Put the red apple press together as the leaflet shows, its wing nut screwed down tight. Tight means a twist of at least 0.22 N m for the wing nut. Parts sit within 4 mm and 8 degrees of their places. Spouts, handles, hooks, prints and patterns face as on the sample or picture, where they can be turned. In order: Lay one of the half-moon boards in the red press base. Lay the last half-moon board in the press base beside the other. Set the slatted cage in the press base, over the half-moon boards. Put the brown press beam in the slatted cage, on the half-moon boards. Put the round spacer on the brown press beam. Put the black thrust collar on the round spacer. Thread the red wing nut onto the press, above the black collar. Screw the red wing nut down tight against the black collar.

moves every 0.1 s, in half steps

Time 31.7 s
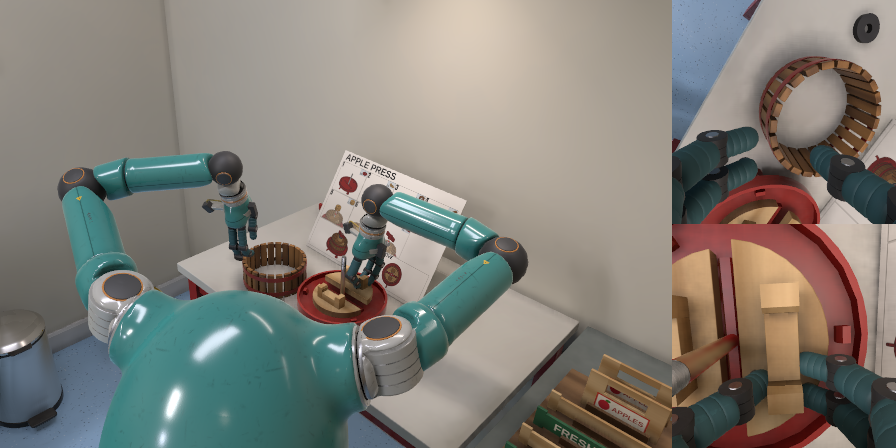C529 R522699534492599511569498572014t500484644i512516646m488516646e585647481 L454678542514595529521468592034t500526645i512475646m488475646e372635516

R498520496
R500516500
R500514500
hold
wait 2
Rt500510496i500491497m500491497
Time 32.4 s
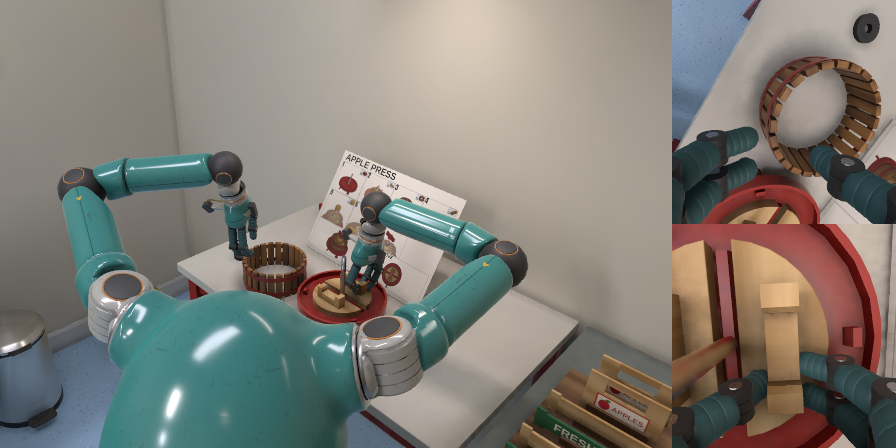C529 R522703534491599512569497573016t500483645i512516646m488516646e585649481 L454678542514595529521468592034t500526645i512475646m488475646e372635516

Rt500501500i500499500m500499500
Rt500499500i500501500m500501500
R500502500t500498500i500503500m500503500
Rt500497500i500504500m500504500
Rt500495500i500506500m500506500
Rt500494500m500507500
Rm500507501
Rm500506501
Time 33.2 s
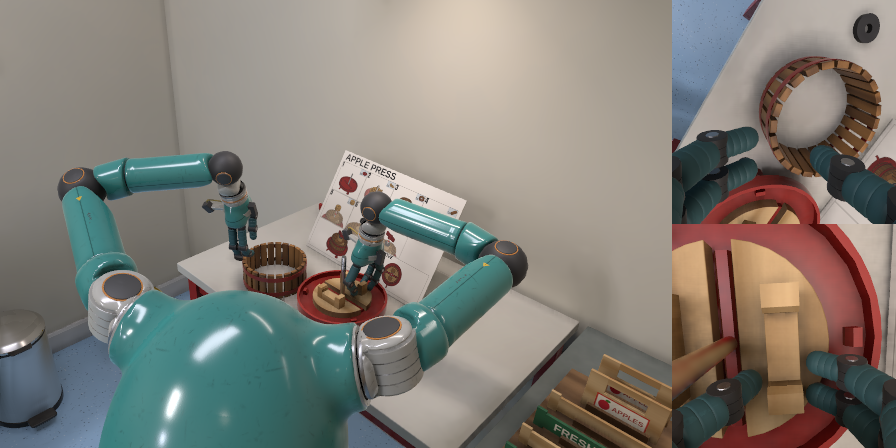C529 R522703534491599512569497573029t500476645i512523646m488522645e585649481 L454678542514595529521468592034t500526645i512475646m488475646e372635516

Rt500499501m500505502
hold
Rm500503501
hold
Rt500499500m500499500
Rm500497499
R500492498 L502508504502504500500
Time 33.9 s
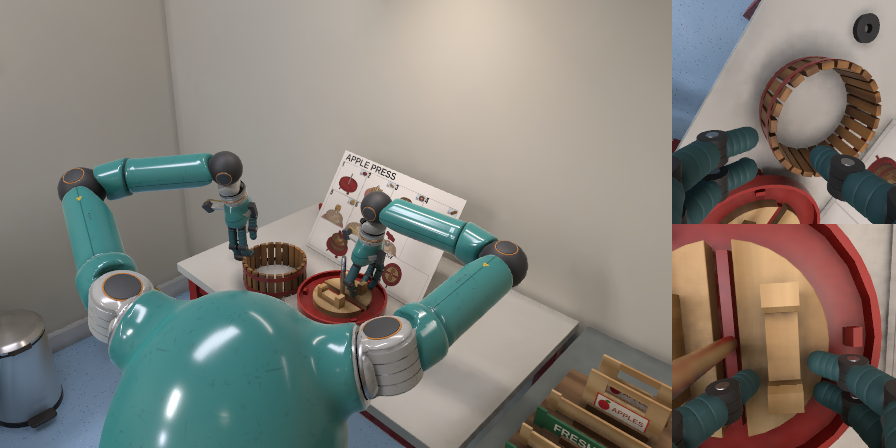C529 R522703534491599511569498573033t500476645i512523646m488527647e585649481 L454678542514595529521468592034t500526645i512475646m488475646e372635516

R502474496 L505522509504512502500
R506454495500504498500t500491500i500509500m500507500 L506538515507522505500
R511444493500510498500t500486500i500515500m500513500 L506550519511532507500
R529444493502522500500i500513500 L506552517509530505500
R555452492502534498500 L505540509506520501500
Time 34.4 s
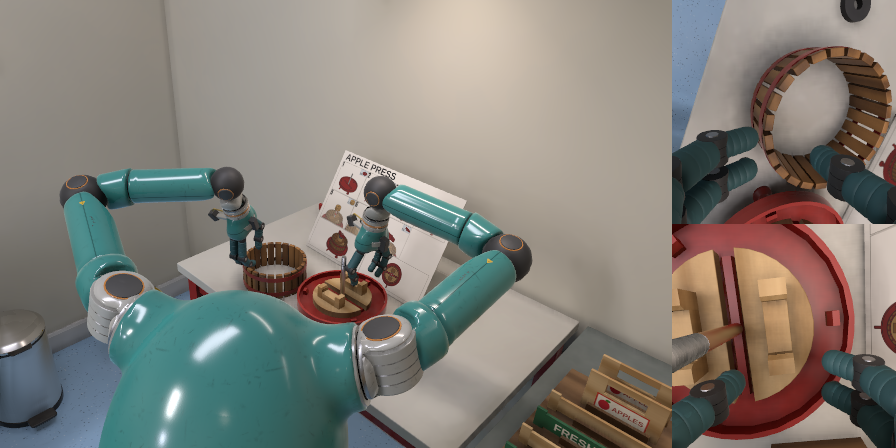C529 R525692532493599513575497566054t500464645i512535646m488535646e586644478 L456689546517593532540464584034t500526645i512475646m488475646e372641518

R579464491504544498500 L502524502504510502500
R595478489504554500500e539482439 L500510500
R606490490506562499500e540482431
R608498492508566499500
R608502494510566499500
